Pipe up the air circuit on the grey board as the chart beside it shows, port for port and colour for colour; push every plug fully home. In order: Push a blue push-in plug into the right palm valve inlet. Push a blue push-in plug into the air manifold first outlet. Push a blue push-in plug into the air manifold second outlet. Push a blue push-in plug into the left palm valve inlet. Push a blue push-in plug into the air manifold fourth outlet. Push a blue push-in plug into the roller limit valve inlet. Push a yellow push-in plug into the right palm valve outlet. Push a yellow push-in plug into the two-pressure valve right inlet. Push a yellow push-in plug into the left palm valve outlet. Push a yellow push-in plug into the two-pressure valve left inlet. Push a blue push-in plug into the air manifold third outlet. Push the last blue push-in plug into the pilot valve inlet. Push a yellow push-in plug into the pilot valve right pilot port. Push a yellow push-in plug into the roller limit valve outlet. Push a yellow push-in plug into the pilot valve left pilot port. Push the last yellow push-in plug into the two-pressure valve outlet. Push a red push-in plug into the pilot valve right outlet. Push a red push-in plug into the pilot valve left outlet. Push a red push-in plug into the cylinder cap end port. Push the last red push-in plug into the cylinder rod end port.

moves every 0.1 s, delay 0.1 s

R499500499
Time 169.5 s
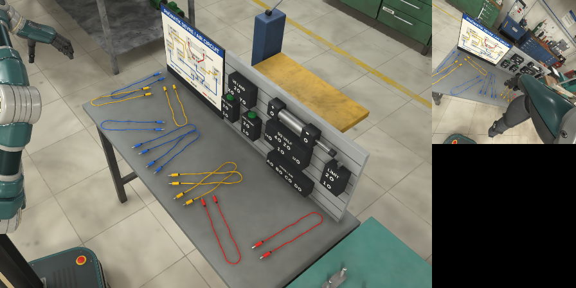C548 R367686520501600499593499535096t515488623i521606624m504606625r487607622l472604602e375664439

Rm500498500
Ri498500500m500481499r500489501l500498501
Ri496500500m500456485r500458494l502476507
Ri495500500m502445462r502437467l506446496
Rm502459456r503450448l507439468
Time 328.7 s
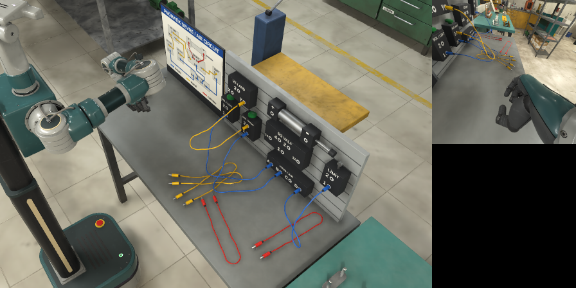C548 R429779563542590514532500405011t517529606i517565608m506544574r490540566l479539560e442707520

hold
R499500499
hold
R499500499
R499500499
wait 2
B501503500
B504512500
B508525500
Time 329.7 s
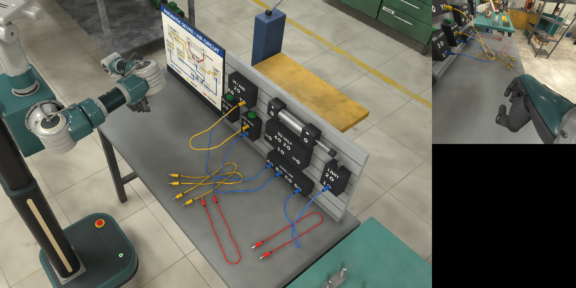C548 R429779563542590514532500405011t517529606i517565608m506544574r490540566l479539560e442707520

B511539500
B514549500
B517556500
B518558500
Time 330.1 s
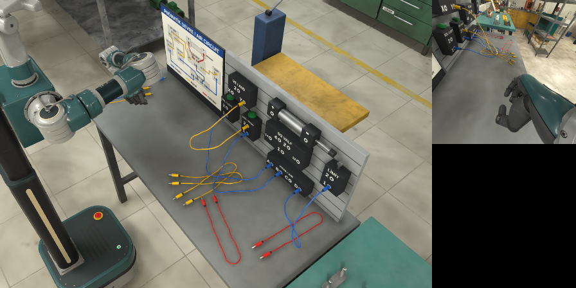C548 R424779577542590514532500405011t517529606i517565608m506544574r490540566l479539560e436708535

B518558500
B516554500
B514547500
B511537500
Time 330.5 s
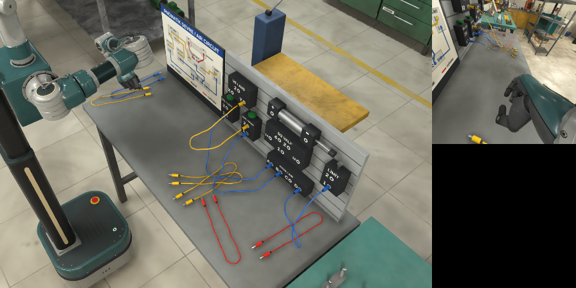C548 R415779601542590514532500405011t517529606i517565608m506544574r490540566l479539560e427707558

B508525500
B504511500
hold
hold
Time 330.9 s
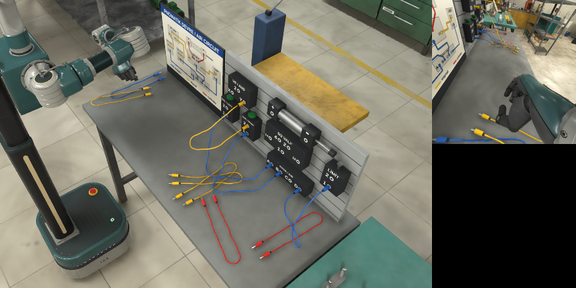C548 R410779613542590514532500405011t517529606i517565608m506544574r490540566l479539560e423707569

hold
hold
hold
hold
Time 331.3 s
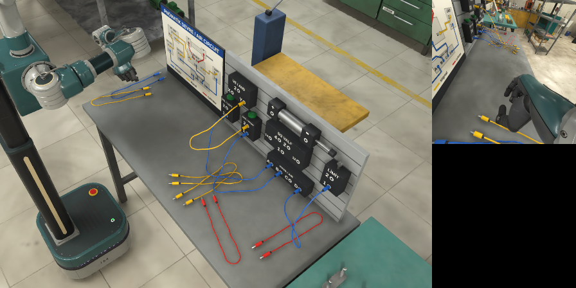C548 R411779611542590514532500405011t517529606i517565608m506544574r490540566l479539560e423707569

hold
hold
R500505502
R500512506e500516501
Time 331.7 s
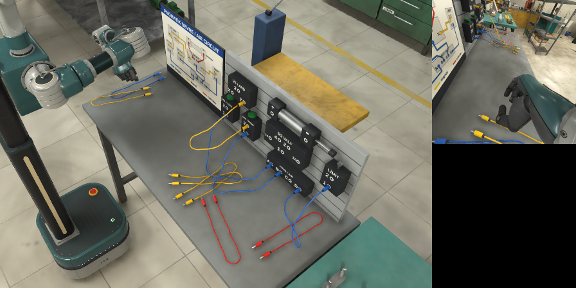C548 R411779611542590514532500405011t517529606i517565608m506544574r490540566l479539560e423707569

R501522510500499500500
R502531513
R503539515e494554501
R502543514500499500500e493568496
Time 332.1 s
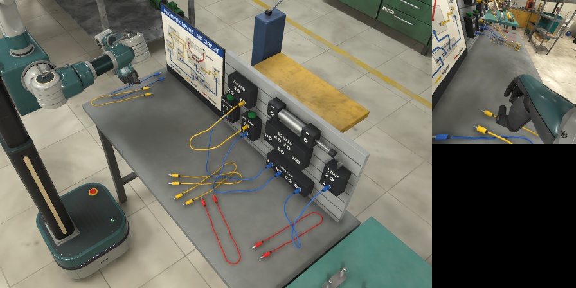C548 R412788615541590514533500406011t517529606i517565608m506544574r490540566l479539560e421715571

R503541508500499500500e492557493
R502532505e490538497
R500522502e493525497
R499513501e495516498
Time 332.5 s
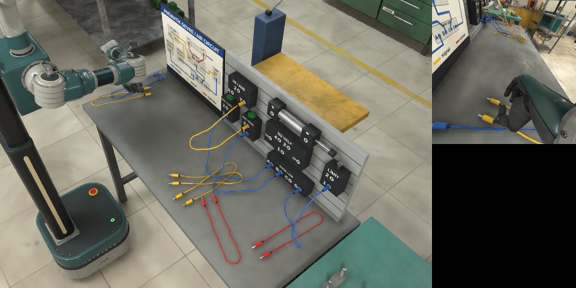C548 R413804620541590514534500406011t517529606i517565608m506544574r490540566l479539560e418738570

R499505500e498506499
hold
hold
hold
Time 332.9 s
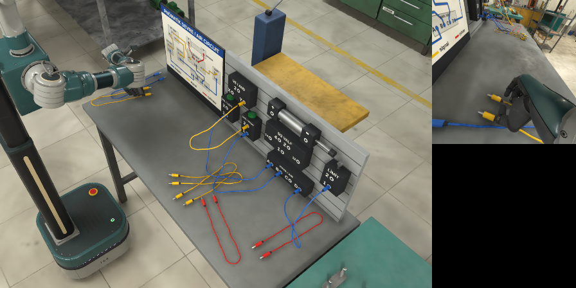C548 R413808620541590515534500406011t517529606i517565608m506544574r490540566l479539560e417742569

R500500499
R501501499
R502501499
R503502499500501500500
R504502498500502500500
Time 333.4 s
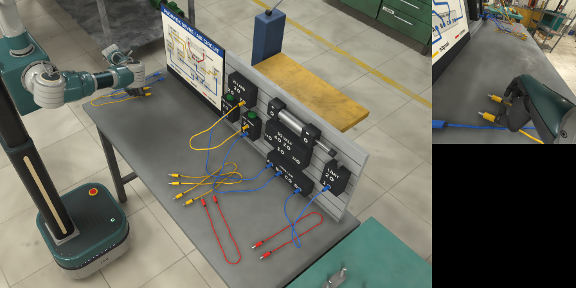C548 R414808620541590515534500406011t517529606i517565608m506544574r490540566l479539560e417742569

R504502498
R504502498500501500500
R504502499500501499500e500505497
R504502499e500507496
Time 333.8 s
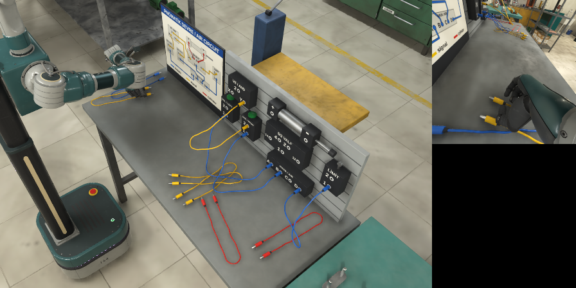C548 R416809619541590514532500405011t517529606i517565608m506544574r490540566l479539560e418742568

R504502498500501500500e501506496
R503502498500502500500
R502503498
R501503498
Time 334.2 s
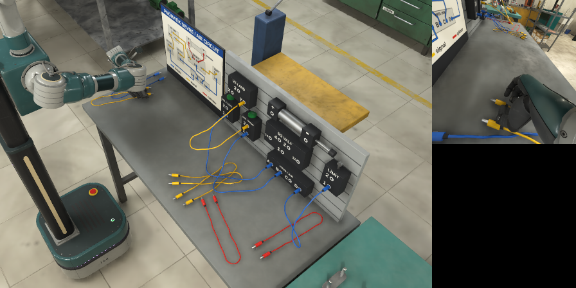C548 R418810619542590513530500405011t517529606i517565608m506544574r490540566l479539560e418744567

R501503497
R501503496
R501503496
R500503496
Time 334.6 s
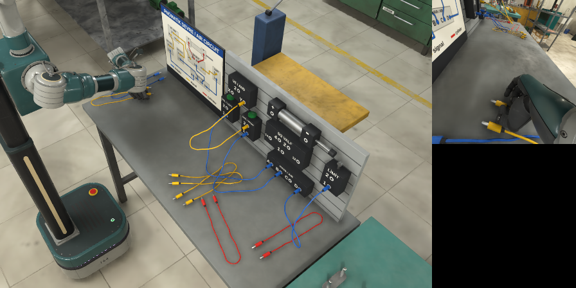C548 R419812618542590513530500405011t517529606i517565608m506544574r490540566l479539560e418745566

R499504497e499507496
R499505499e498510495
R499506499e497509497
R499505500e498505498
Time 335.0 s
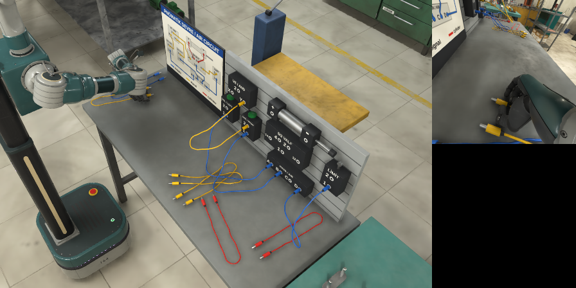C548 R419814617542590513530500405011t517529606i517565608m506544574r490540566l479539560e418748564

R499499500e500499501
R499499500
hold
hold
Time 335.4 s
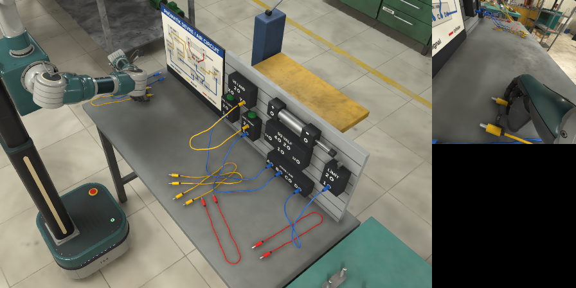C548 R419814617542590513530500405011t517529606i517565608m506544574r490540566l479539560e418748564

hold
hold
hold
hold
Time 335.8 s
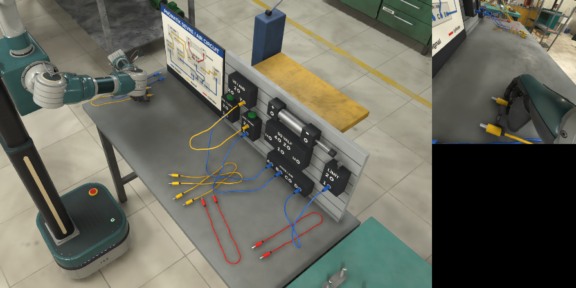C548 R419814617542590513530500405011t517529606i517565608m506544574r490540566l479539560e418748564

R499501499t500505500i500495500
R499504499
R499507499i501495500
R499508500i501496500
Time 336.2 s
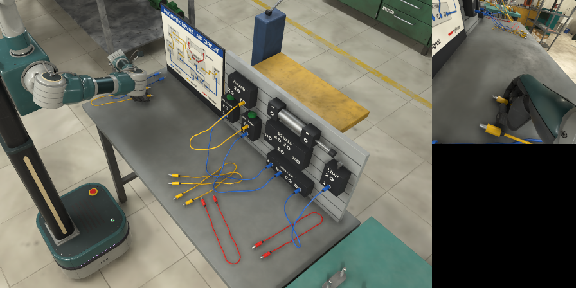C548 R419814617542590513530500405005t518533606i518562607m506544574r490540566l479539560e418748564

Ri500496501
R500507500t499501501
Rt499500501i499501501
Rt499501500i500499500m500500499r500500499l500500499
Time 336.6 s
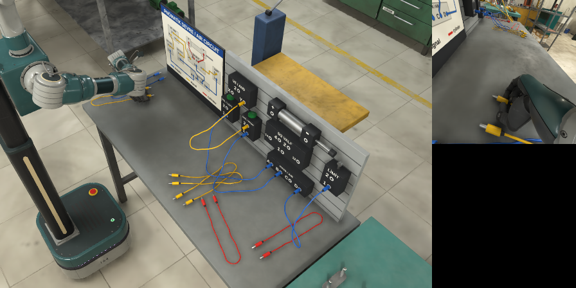C548 R419814617542590513530500405002t518534605i519558606m506544574r490540566l479539560e418748565

Rt500503499i501497499m500500497r500500497l500500497
Rt500505498i501494498l501500497
Rm500500497r500500497
Rt499505499i500495499m500500497r500500497l501501498
Rm500500497r500500497l500500498
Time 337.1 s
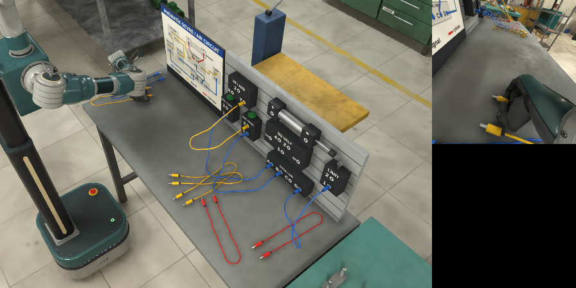C548 R419814617542590513530500405000t519535604i519557605m506544571r490540563l479539557e418748565

R499504499t500510496i501490496m500500497r500500497l500500498
R499503499t501516493i503485493m500500497r500500497l500500498
R499498499t501516492i503485492m500500497l500501498
R500491499t501518491i503484491m500500497r500501498l500501498e505487502
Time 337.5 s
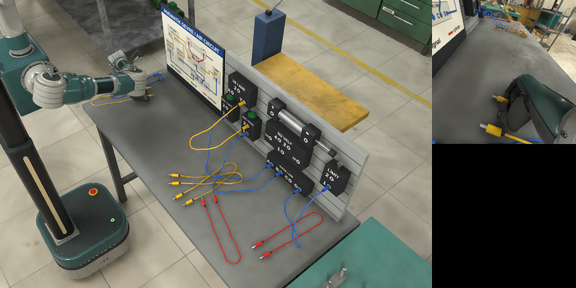C548 R419814617542590513530500405000t518536604i519557606m506544567r490540560l479540554e418748564

R503483496501499500500t502518490i504483490m500500497l500501498e512475501
R508477491t502516491i503484490r500501498e518466497
R515476483501498501500t502515492i503485491m500501498e523461491
R522476476500497501500t502512493i503487492r499501499l500501499e526457484
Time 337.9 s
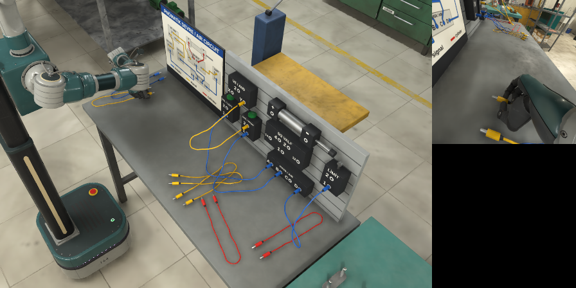C548 R422807614542590515531501405000t518536606i519557607m506544563r491541557l478541552e425735563

R528479469500496501500t502514492i503485491e529464472
R532482464501495500500t502516490i504484489r499501499e529470464
R535484462501495500500t502518489i504482488r500502499e526467462
R536484461501495501500t502516490i504484489e523469458
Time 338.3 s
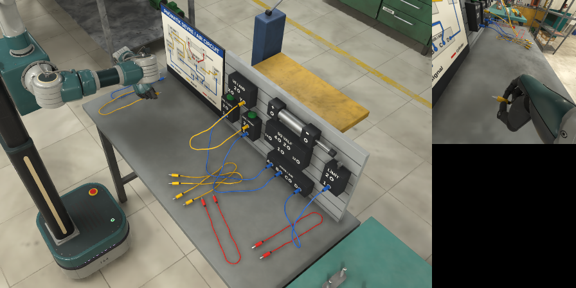C548 R432800603540590518537502407000t518536606i519557607m506545562r490542556l478542551e434724553

R536484462500495501500t502518489i504482488e521474453
R535485461500494501500t501516491i503484490e517479450
R535485462501494501500t501513492i503486491
R535485462501495501500t501509495i502490494m500500499e510488444
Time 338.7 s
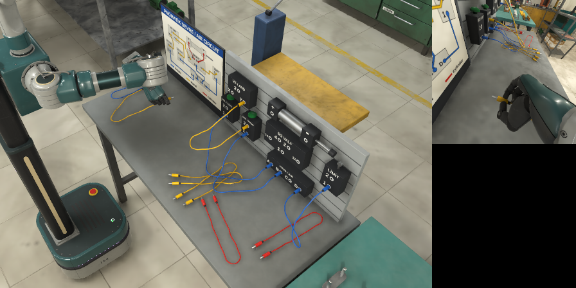C548 R448793587537590522544504410000t518536606i519557608m506545562r490543556l478542551e443712534

R535485462500495500500t501508496i501492495e506490443
R535484462500495500500
R535483462501495500500m500500501
R535484461501495500500
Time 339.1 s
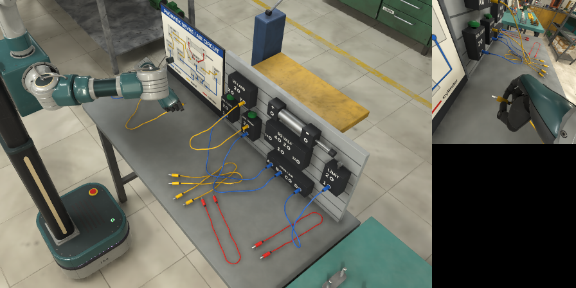C548 R463787571534590526551506414000t518536606i519557608m506545562r490543556l478542551e446707510

R535485461501494500500
R535485462501494501500e487503444
R535486466501495501500e486506452
R534489472500496500500
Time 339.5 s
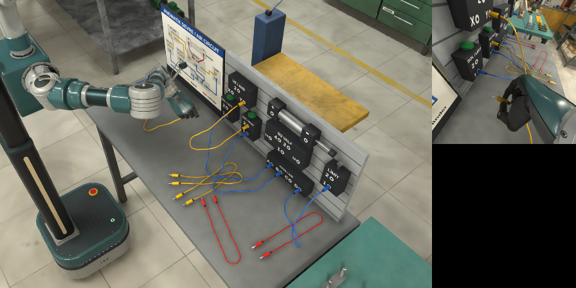C548 R478781555530590531558508419000t518536606i519557608m506545563r490543556l478542551e442705486

R532493483500497499500t501508496
R530497494500498499500
R525501503500498500500
R520503509t501509495i502491494
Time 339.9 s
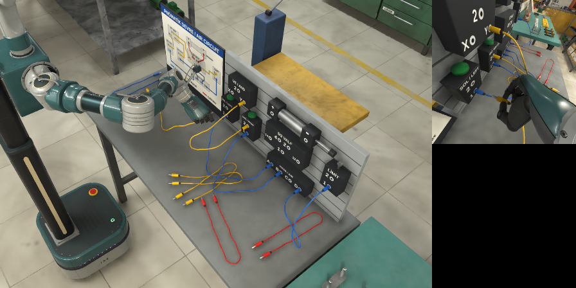C548 R492778547528590532562509422000t518536606i519557608m506545563r490543556l478542551e439706477

R513503510
R508502508t501508496i502492495
R503501504
hold
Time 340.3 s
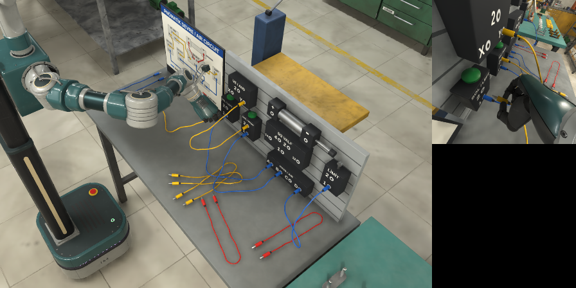C548 R499780550528590533562509422000t518536606i519557608m506545563r490543556l478542551e441706482

R499500500
hold
hold
hold
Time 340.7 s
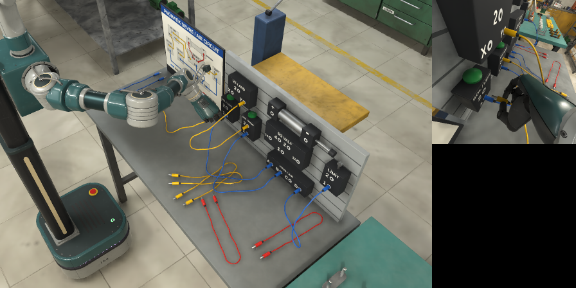C548 R499780550528590533562509422000t518536606i520557608m506545563r490543556l478542551e441707482

R498499501
R498498501
R498498501
hold
hold
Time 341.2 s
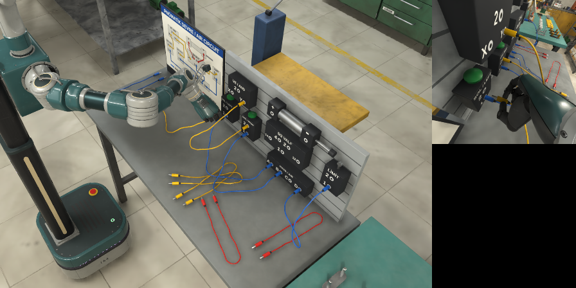C548 R499780551528590533562509422000t518536606i520557608m506545563r490543556l478542551e441707483

R503497502499501502500
R508495505497502504500
R510494507496502504500
R508495506497501504500
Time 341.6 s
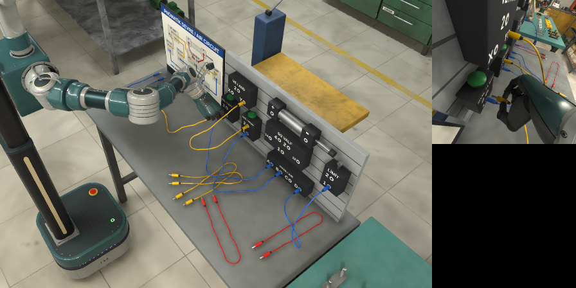C548 R502779552524593529560509421000t518536606i520557608m506545563r490543556l478542551e443706487

R505497504
R503498503
hold
hold
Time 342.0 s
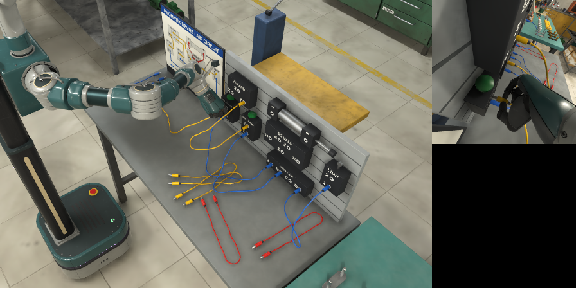C548 R504778553522593528560510421000t518536606i520557608m506545563r490543556l478542551e443705489

Rt501508497
hold
Rt501509496i501490494
R500499501t501510495i501489493
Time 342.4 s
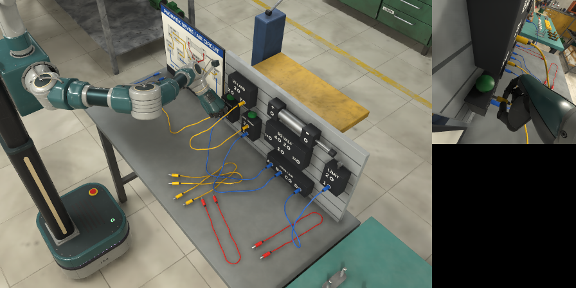C548 R504778553522593528560510421000t519536606i519557608m506545563r490543556l478542551e443705489

R500498502t502511495
R501498502t502511495
R501499502t502514493i503487492
R501499503500501500500t502516491i503485490
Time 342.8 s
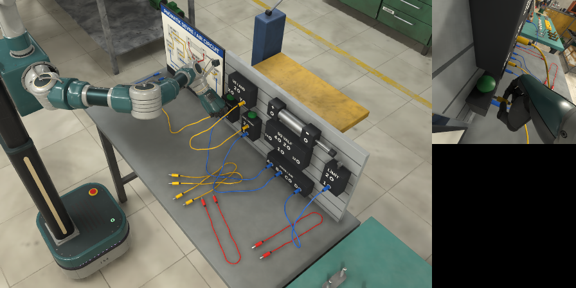C548 R504778554522593528560510421000t518536606i519557607m506545563r490543556l478542551e443705490

R501499503500502500500t503518489i504483488
R503498504500502500500t503520488i504481486
R504498506500503499500t504522486i505479484
R504499507500504499500t504523485i505478483e503497514
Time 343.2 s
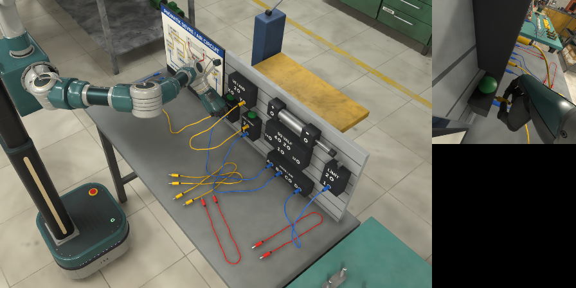C548 R505778555523593527558510419000t518536606i519557607m506545563r490543556l478542551e444705491

R505498507500504500500e503497515
R507498508
R508498508
R507498508
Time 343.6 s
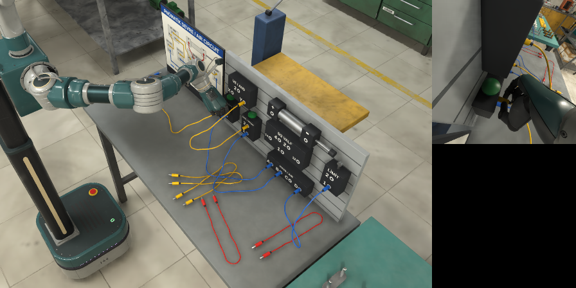C548 R506778556524594526554509416000t516537606i519557607m506545563r490543556l478542551e445705496

R506498507500500499500t505523484i505478484
hold
hold
R505498506
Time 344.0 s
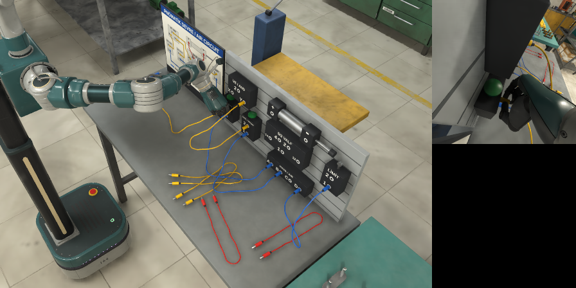C548 R507778556524594525554509416000t514537605i518557608m506545563r490543556l478542551e445705497

hold
R504498506t505517489i504482488
R502499503t502506497i501493497
R499499500t500499500i500499500
R498499500500500500500t500499500i500501500
R498500501t500498500i500502500
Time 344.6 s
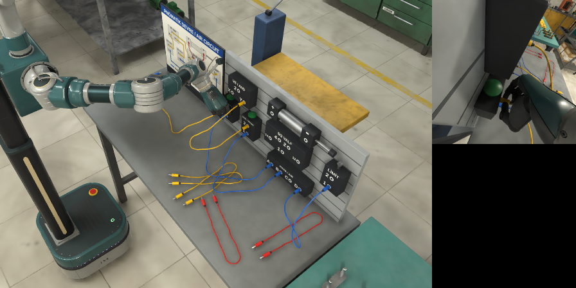C548 R507778556525593526554509416000t514536605i518558608m506545563r490543556l478542551e445705496

R497499500t501498501i500502500
R495497498t501494500i499506499m500499502r500499501l500499501
R494493496t502494500i499506499m500499505r500499502l500500503
R492491494t502496500m500498507r500498506l500499504
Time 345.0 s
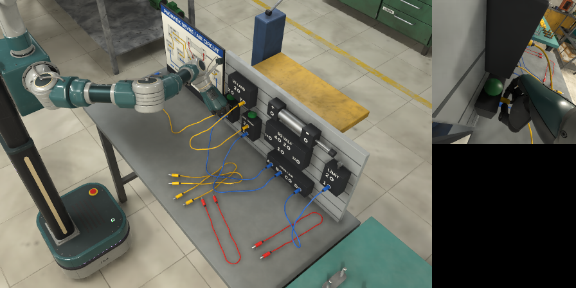C548 R507778556524593526554509416005t514533606i518561608m506545563r490543556l478542551e445704495

R488488490i500501500m500499507r500499504l501498506
R483485487t502500501m500500506r500499507
R477483483500502500500r500499505l500500502
R472485482500506500500r500499503l500500502
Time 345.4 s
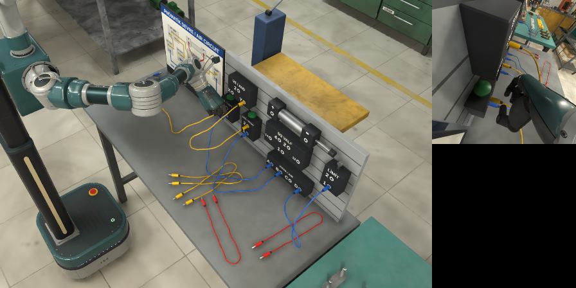C548 R502773552525593526554509416010t516529606i518565607m506543572r490541562l479540557e443703489

R467489485500512500500m500500501r500500502
R463494490500518500500m500500501l501499502
R460500496500526500500
R458505500499531500500e507499522
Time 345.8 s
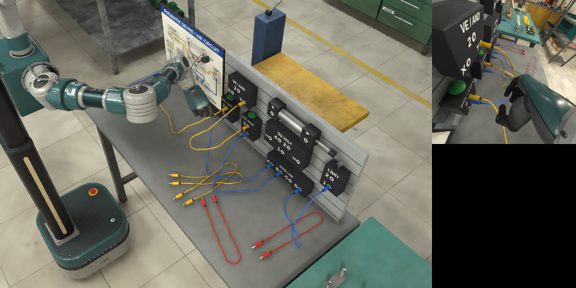C548 R489768545529593522540509409010t517529606i518565607m506543574r490540566l478540559e441702483

R458507502499534500500e508500528
R458508503499535500500
R458509503499536500500e506502526
R458508503499536500500e504498523
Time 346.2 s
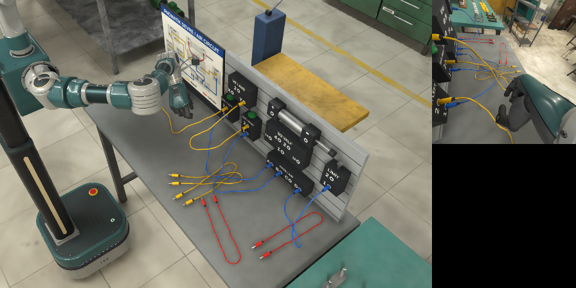C548 R473771545536593506495509401010t518529606i518565607m506543574r490540566l479539560e444702492

R458508503499536500500e503501519
R459508504499536501500e503502518
R463508506499536501500e502499516
R467507509499536501500e502502514
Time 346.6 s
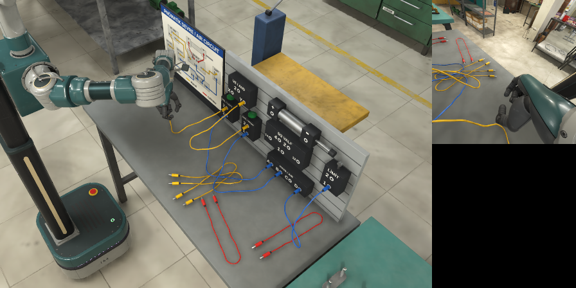C548 R456774545535593486447508416010t518529606i518565607m506543574r490540566l479539560e445702501

R472507512499536501500e502508510
R476506515499536501500e502509508
R479506517499536501500e501508504
R482506518500534501500
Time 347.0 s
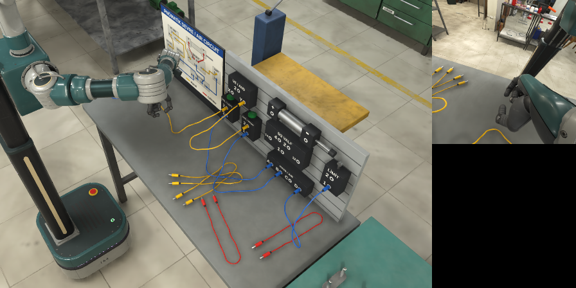C548 R444777549523592469412506452010t518529606i518565607m506543574r490540566l479539560e446703505

R489504512500522500500
R495501505
hold
hold
